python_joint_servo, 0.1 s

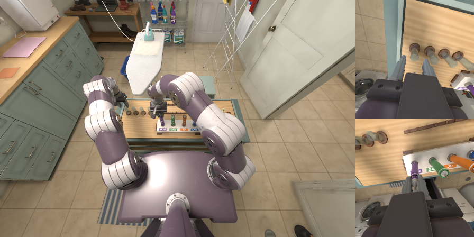R joints -40 38 24 75 0 42 40, 416 114 190, 0 1 -100, 0 -100 -1, 18. L joints 25 63 15 52 0 50 -25, 542 413 120, -1 0 -100, 0 -100 0, 46. Torso joints 850. Base. Head 0 60. Camera 8 2 858, 50 0 -87, 0 -100 0
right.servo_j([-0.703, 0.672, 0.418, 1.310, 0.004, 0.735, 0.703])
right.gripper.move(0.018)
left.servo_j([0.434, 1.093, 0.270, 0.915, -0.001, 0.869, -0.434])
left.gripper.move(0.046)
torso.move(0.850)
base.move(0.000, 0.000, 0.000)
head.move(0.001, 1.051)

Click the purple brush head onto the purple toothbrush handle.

right.servo_j([-0.703, 0.672, 0.419, 1.311, 0.006, 0.735, 0.701])
right.gripper.move(0.010)
left.servo_j([0.434, 1.122, 0.266, 0.896, -0.001, 0.864, -0.434])
